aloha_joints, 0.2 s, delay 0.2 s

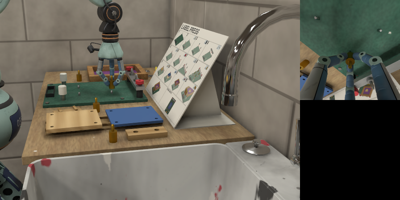R joints -11 19 119 -3 34 -6, 391 83 59, 0 0 -100, 94 34 0, 17, tips 0 -15 147, 14 8 146, -15 9 146. Torso joints 268. Base. Camera 266 -1184 391, 20 93 -30, 98 -21 1
[-0.200, 0.337, 2.081, -0.049, 0.587, -0.112, 0.12, 0.000, -0.015, 0.147, 0.014, 0.008, 0.146, -0.015, 0.009, 0.146, 0.268, 0.000, 0.000, 0.000]

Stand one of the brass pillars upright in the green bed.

[-0.205, 0.349, 2.082, -0.064, 0.580, -0.094, 0.01, 0.000, -0.005, 0.142, 0.001, 0.000, 0.139, -0.002, 0.002, 0.139, 0.268, 0.000, 0.000, 0.000]
